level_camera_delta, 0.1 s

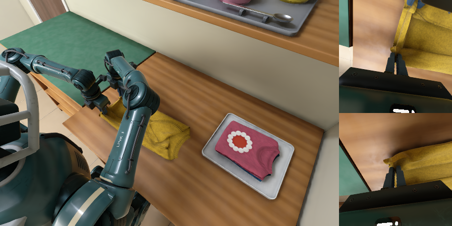R -238 644 586, -8 100 -3, 84 5 -54, 7. L -312 645 490, 0 100 9, 84 5 -54, 7. Base. Camera 1492, -1 81 59, 100 1 0

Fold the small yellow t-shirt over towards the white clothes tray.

R509479495502500503499 L509479494502500504499 B500500500
